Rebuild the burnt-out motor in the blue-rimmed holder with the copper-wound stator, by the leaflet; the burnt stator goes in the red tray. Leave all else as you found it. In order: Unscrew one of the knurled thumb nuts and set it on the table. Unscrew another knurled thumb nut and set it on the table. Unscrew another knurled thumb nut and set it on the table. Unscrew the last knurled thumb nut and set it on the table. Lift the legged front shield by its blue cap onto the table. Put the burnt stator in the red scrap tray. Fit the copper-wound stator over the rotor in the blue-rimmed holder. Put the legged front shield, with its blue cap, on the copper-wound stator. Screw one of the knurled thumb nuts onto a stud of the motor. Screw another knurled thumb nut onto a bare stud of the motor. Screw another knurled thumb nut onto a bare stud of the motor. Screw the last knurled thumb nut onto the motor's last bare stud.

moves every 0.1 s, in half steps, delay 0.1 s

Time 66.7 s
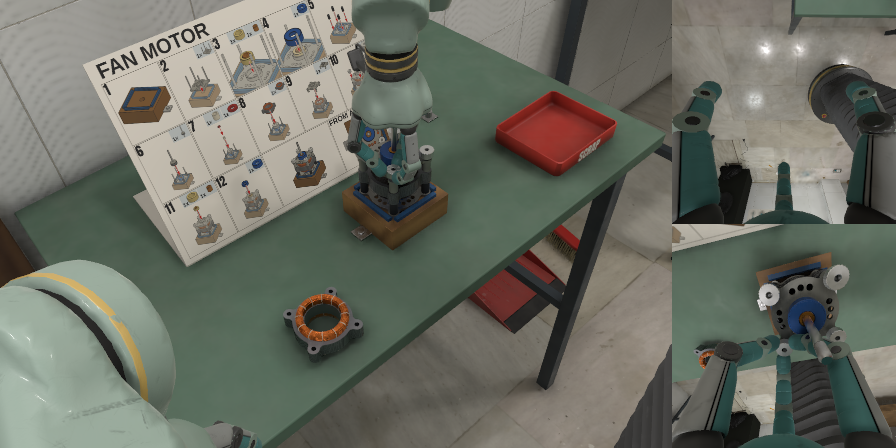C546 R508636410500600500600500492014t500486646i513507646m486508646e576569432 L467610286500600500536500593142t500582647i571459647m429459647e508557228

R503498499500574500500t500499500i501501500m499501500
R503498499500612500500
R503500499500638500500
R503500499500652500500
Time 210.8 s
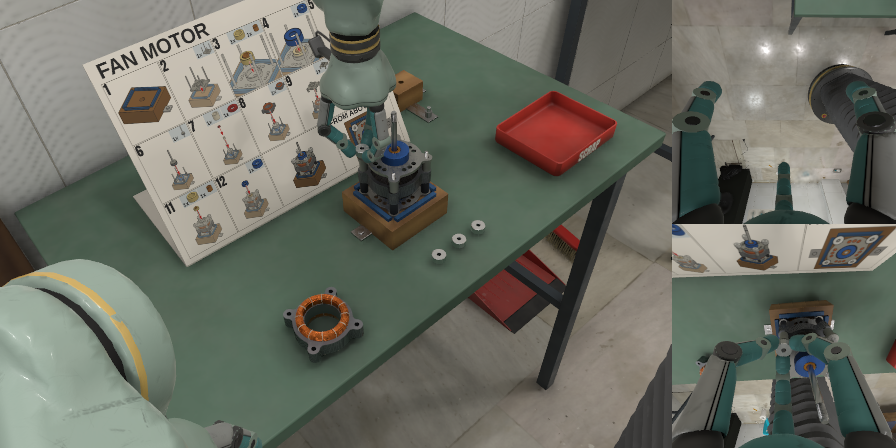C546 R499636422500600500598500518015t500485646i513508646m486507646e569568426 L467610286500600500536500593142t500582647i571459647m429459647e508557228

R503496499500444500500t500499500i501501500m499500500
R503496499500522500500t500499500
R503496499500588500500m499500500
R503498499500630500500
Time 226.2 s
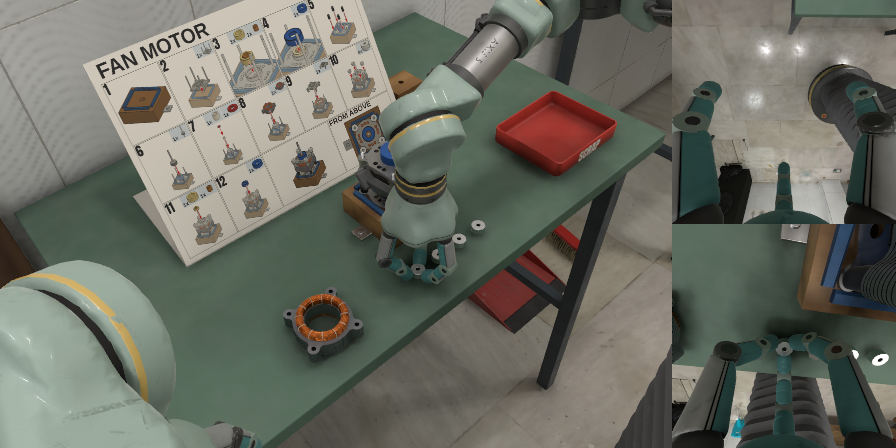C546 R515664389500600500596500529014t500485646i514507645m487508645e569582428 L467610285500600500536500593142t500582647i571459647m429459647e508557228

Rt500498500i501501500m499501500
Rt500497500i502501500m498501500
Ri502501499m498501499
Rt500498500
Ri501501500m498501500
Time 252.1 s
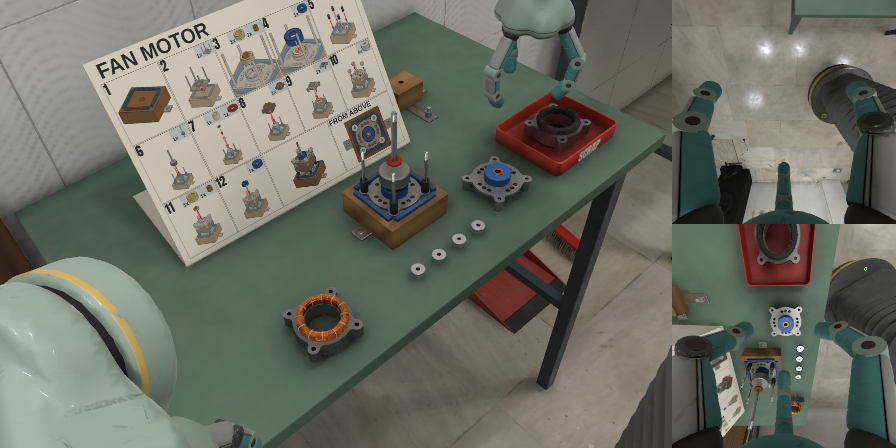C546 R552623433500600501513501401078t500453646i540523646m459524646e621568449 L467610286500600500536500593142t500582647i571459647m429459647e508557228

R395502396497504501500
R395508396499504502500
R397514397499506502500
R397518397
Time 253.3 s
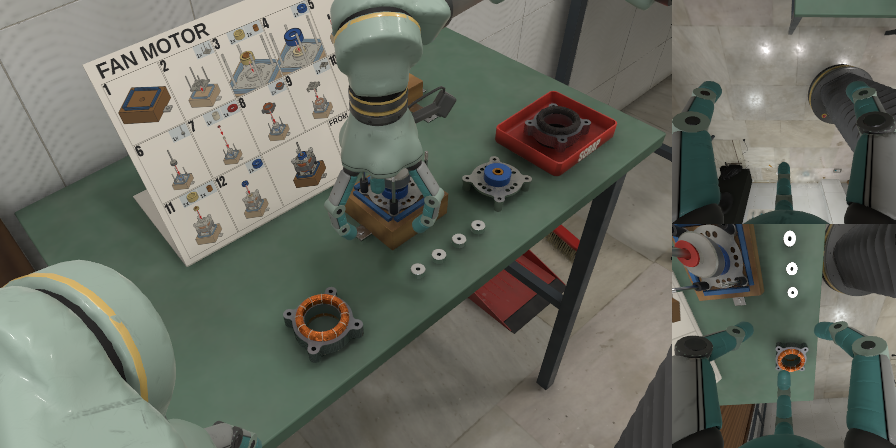C546 R500635383501600500506500400078t500453646i540523646m459524646e559572416 L467610285500600500536500593142t500582647i571459647m429459647e508557228

R417568417
R427572428
R449566449499502502500
R471552470
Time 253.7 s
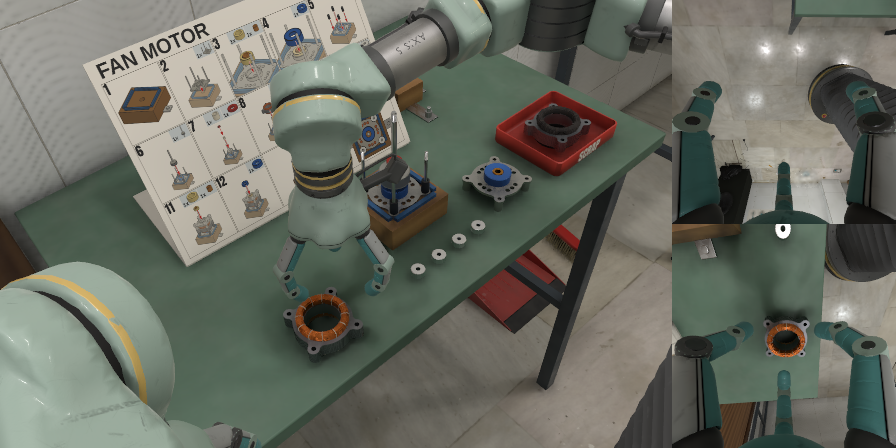C546 R487645371500600500503500400078t500453646i540523646m459524646e550578404 L467610285500600500536500593142t500582647i571459647m429459647e508557228

R489532488
hold
R503504499
hold
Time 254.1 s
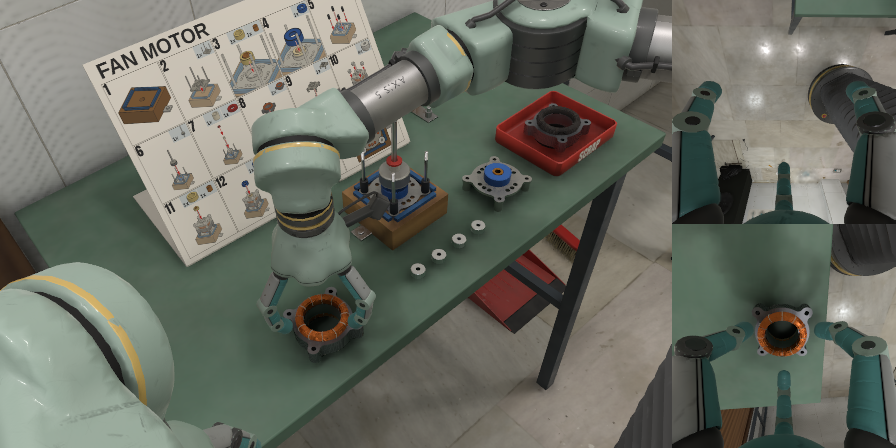C546 R483652367500600500503500400078t500453646i540523646m459524646e547583399 L467610285500600500536500593142t500582647i571459647m429459647e508557228

hold
hold
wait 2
R505496503
R506498506
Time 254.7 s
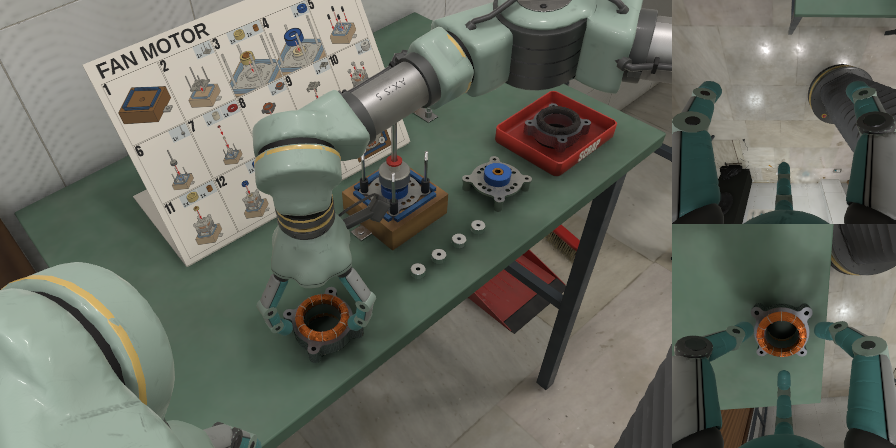C546 R483652367500600500503500400078t500453646i540523646m459524646e547584399 L467610285500600500536500593142t500582647i571459647m429459647e508557228

hold
hold
hold
R503498502
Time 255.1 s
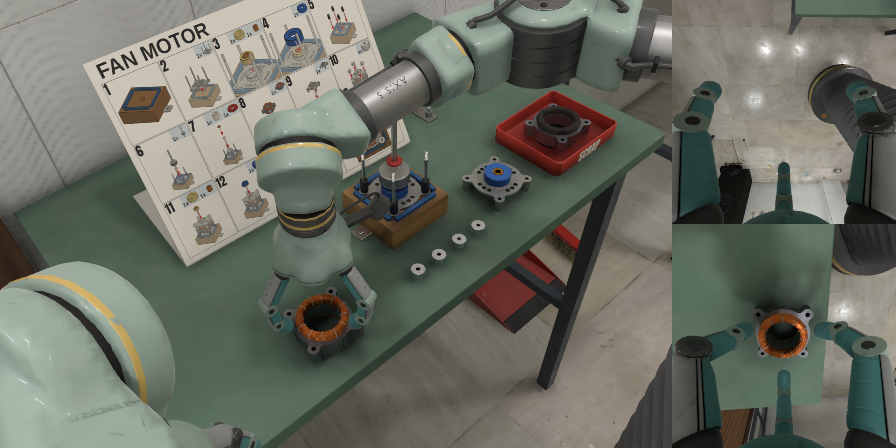C546 R483652368500600500503500400078t500453646i540523646m459524646e547584399 L467610285500600500536500593142t500582647i571459647m429459647e508557228

R502508504
R502520504501502498500
R502528504
R502526501
R502518501
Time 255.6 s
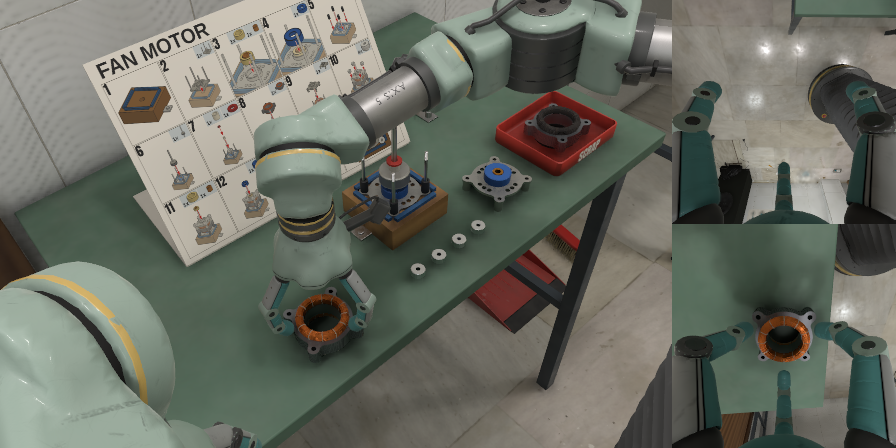C546 R483655368500600500502500400078t500453646i540523646m459524646e546585399 L467610285500600500536500593142t500582647i571459647m429459647e508557228

hold
hold
Rt500504500i497498500m504498500
R504498500t500505500i496497500
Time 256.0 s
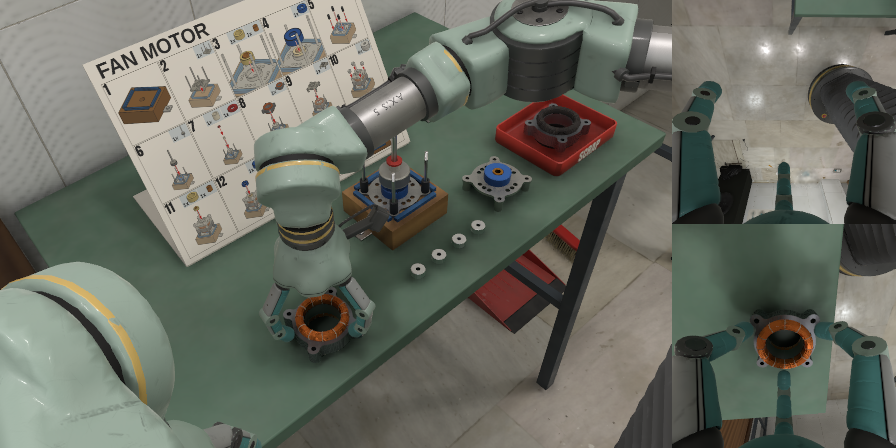C546 R483657368501600500502500400077t500453646i540523646m459524646e546587398 L467610285500600500536500593142t500582647i571459647m429459647e508557228

Rt500505500i496497500m504498500
Rt500505500i501500500m504498500
Rt500505500m504498500
Rt500505500m504498500
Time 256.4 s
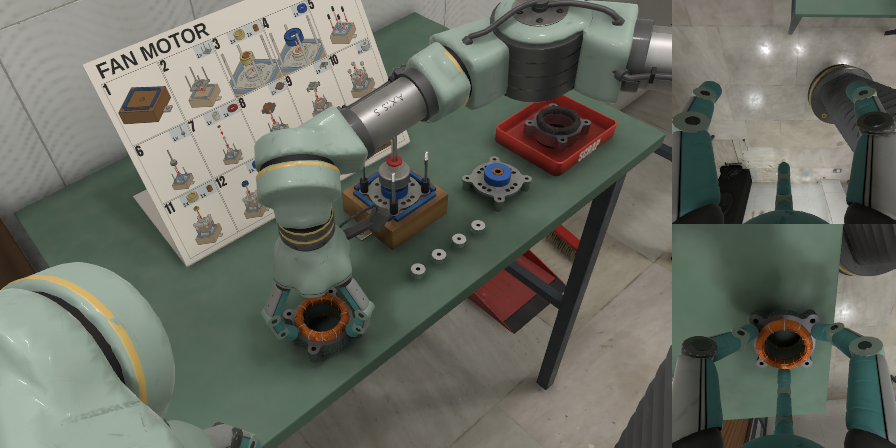C546 R483657368500600500502500400068t500459646i537522646m464521646e546587398 L467610285500600500536500593142t500582647i571459647m429459647e508557228

Rt500500501m504498500
Rt500499500m504497500
Rt500505498i494496499m505497499
Rt500515496i483490496m516491495
Rt500522493i474484491m525485490
Rt500523493i474485491m527484489
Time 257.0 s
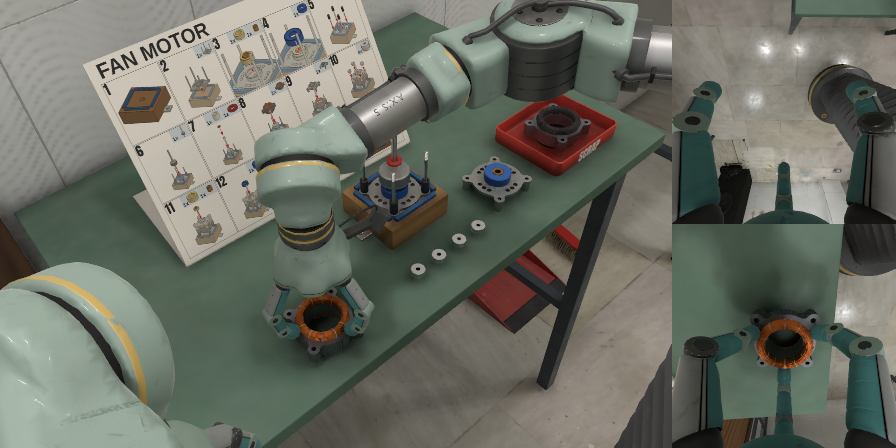C546 R483657368500600500502500400062t500462646i535521646m467519646e546587398 L467610285500600500536500593142t500582647i571459647m429459647e508557228

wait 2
R504480500
R505458503
R509422513
R516392524501498503500
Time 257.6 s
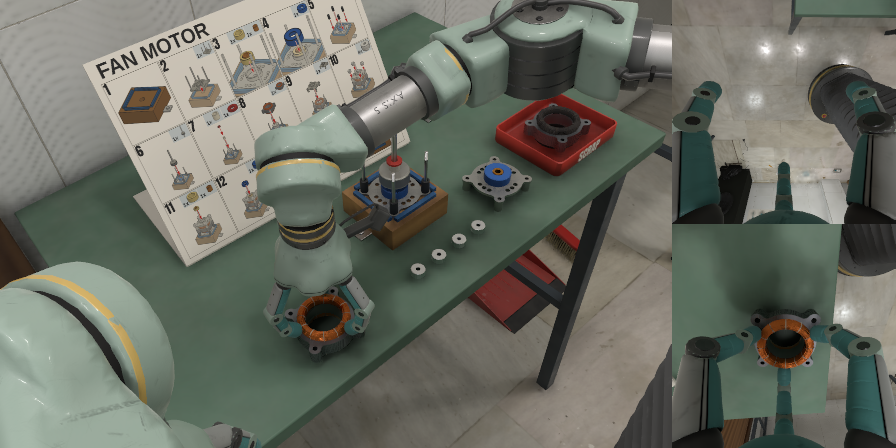C546 R483656368501600500502500400061t500463646i535521646m468519646e546586399 L467610285500600500536500593142t500582647i571459647m429459647e508557228

R525372542499496502500
R533368556500494500500
R539374569500494500500
R544382580500494500500
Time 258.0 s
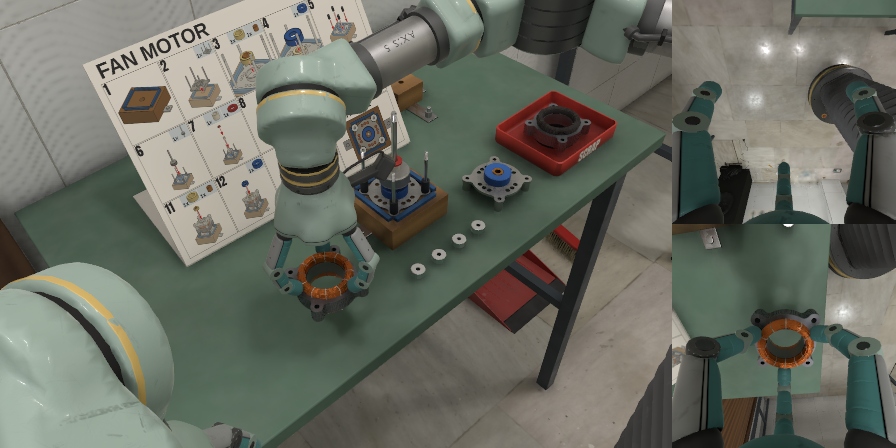C546 R486639373500600500504500400061t500463646i535521646m468519646e550574404 L467610285500600500536500593142t500582647i571459647m429459647e508557228

R547390586500494500500
R550394593500492500500
R554400598500492500500
R556406602500492500500
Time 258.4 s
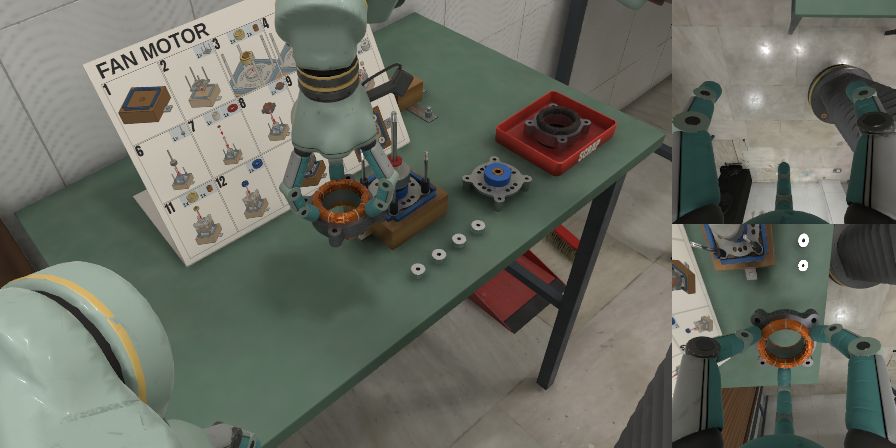C546 R493619389500600500508500400061t500463646i535521646m468519646e561560416 L467610285500600500536500593142t500582647i571459647m429459647e508557228

R559414606500490500500
R560424611500490500500
R561442614500490500500
R558464610501492498500
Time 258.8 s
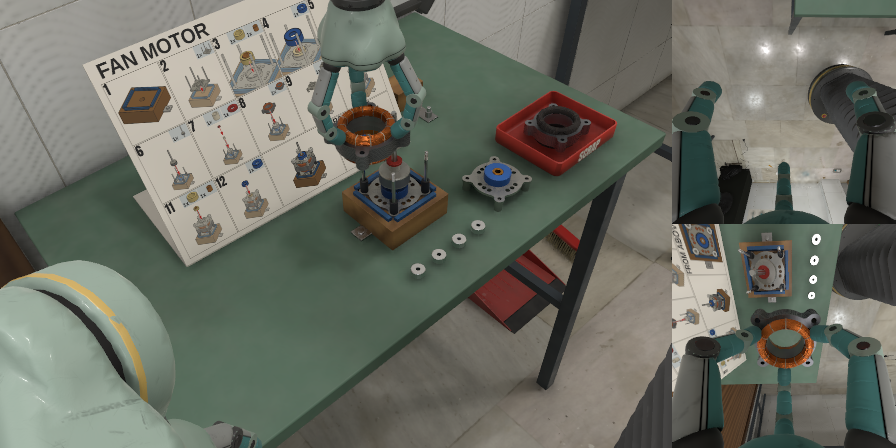C546 R501608403499600500513500401061t500463646i535521646m468519646e570555422 L467610286500600500536500593142t500582647i571459647m429459647e508557228

R549502588501494498500
R535538560501496498500
R520568532
R510582514500498500500
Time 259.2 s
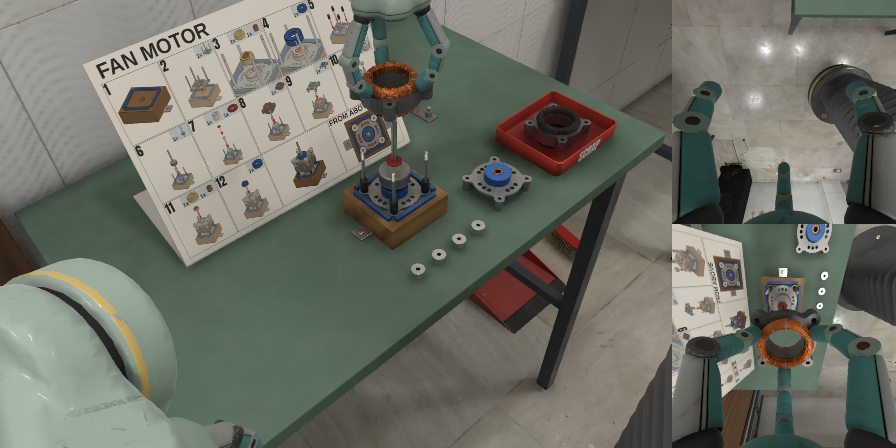C546 R509607419500600500516500401061t500463646i535521646m468519646e579554429 L467610286500600500536500593142t500582647i571459647m429459647e508557228

R503586502
R504582498
R502570497
R504552498
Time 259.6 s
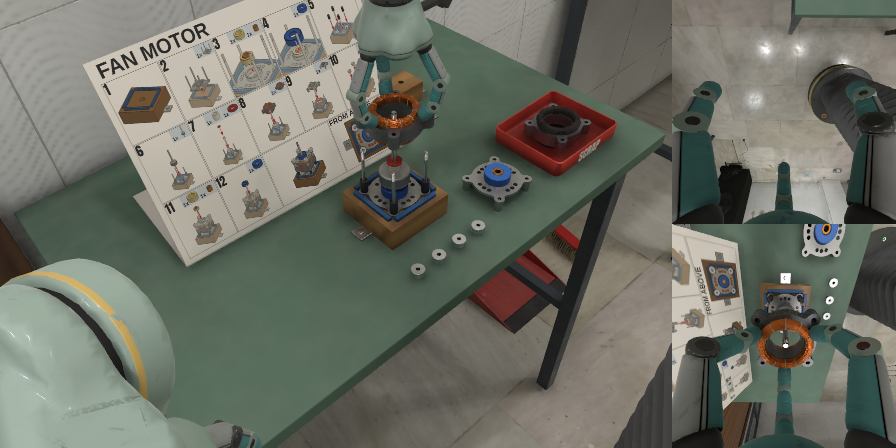C546 R509621421500600500517500401061t500463646i535521646m468519646e580562433 L467610286500600500536500593142t500582647i571459647m429459647e508557228

R503530499
R504512498
hold
hold
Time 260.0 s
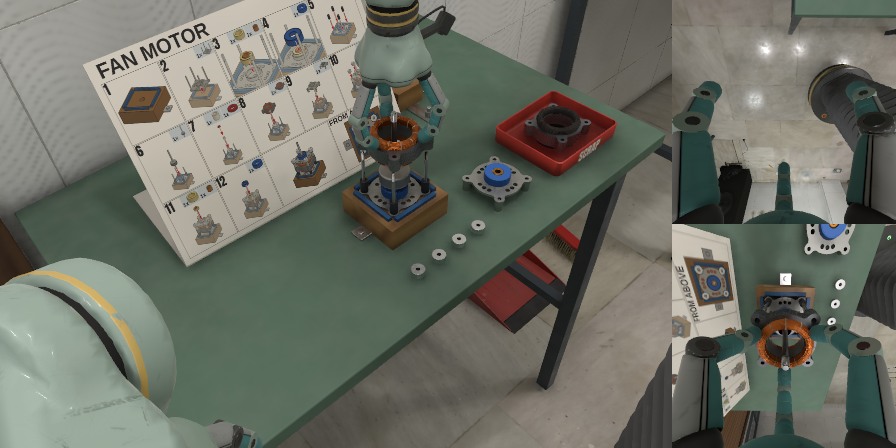C546 R509628421500600500517500401061t500463646i535521646m468519646e579567434 L467610286500600500536500593142t500582647i571459647m429459647e508557228

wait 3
R502494497t500521493i475484490
hold
hold
R502494497
R499496497
R499498497498502499500
R501500498
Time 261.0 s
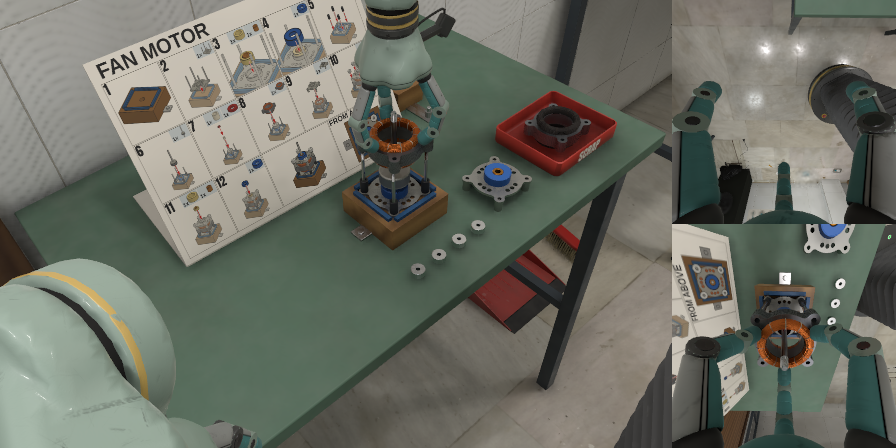C546 R509629420500600500517500401061t500463646i535521646m468519646e579567434 L467610286500600500536500593142t500582647i571459647m429459647e508557228

R501500498
R503502499500500500500
R503502499
R503506499
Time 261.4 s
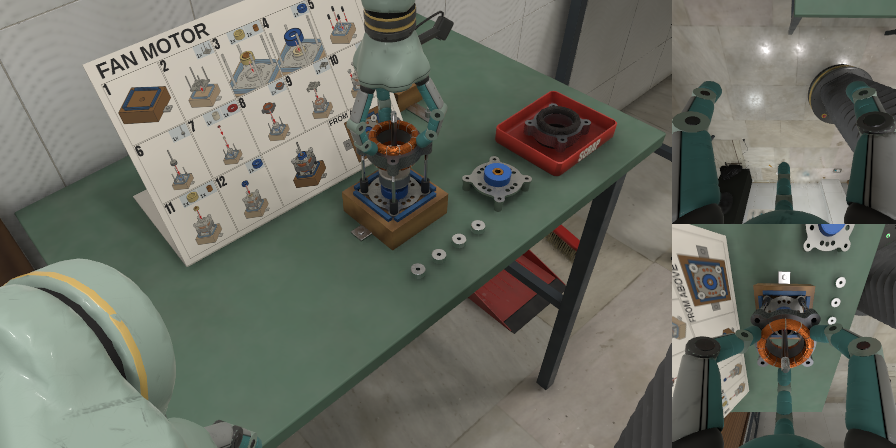C546 R509630420501600499516499401061t500463646i535521646m468519646e579567434 L467610286500600500536500593142t500582647i571459647m429459647e508557228

R503508499
R504510498
R502508497
R504508498
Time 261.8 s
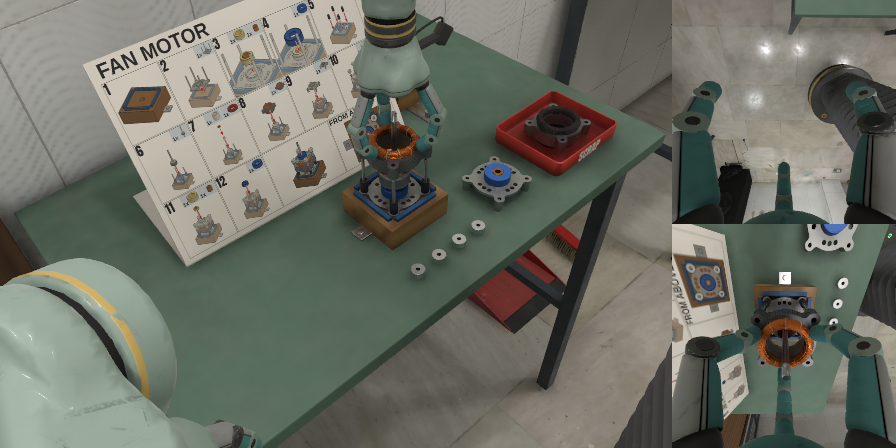C546 R509632420500600500517499401061t500463646i535521646m468519646e579569434 L467610286500600500536500593142t500582647i571459647m429459647e508557228

R504508498
R504508498
R501508498
R501514498
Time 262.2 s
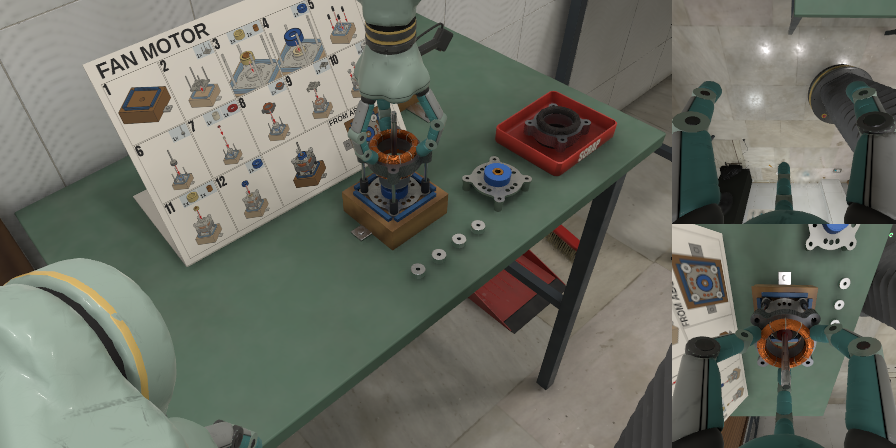C546 R509634420500600500516500401061t500463646i535521646m468519646e579570434 L467610286500600500536500593142t500582647i571459647m429459647e508557228

R501518498
R501514498
R504508498
R504506498
